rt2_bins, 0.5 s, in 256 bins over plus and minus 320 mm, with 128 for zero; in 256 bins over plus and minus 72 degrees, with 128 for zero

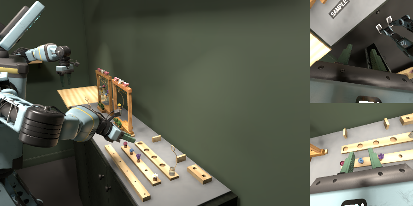R 487 -334 118, 83 3 -56, 3 -100 -1, 38. L 348 362 236, -1 -1 -100, -76 -65 2, 51. Base. Camera 107 -1226 602, 47 83 -31, 87 -49 1

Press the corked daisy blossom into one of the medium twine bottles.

0 119 73 116 127 129 129 167 128 128 128 128 128 128 138 128 128 128
